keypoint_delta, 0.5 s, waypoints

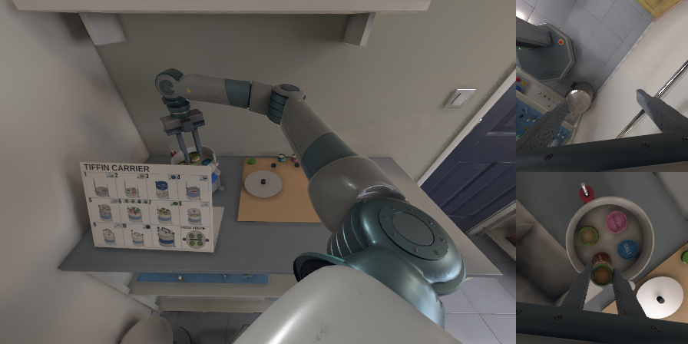R -251 399 548, 0 100 0, 79 0 62, 39. L -496 269 -369, 0 100 0, -71 0 -70, 128. Base. Head -45 41. Camera 1462, 0 66 75, 100 0 0

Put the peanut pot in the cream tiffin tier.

R500562500504500502497500496 L500500500500500500500500500 B500500500
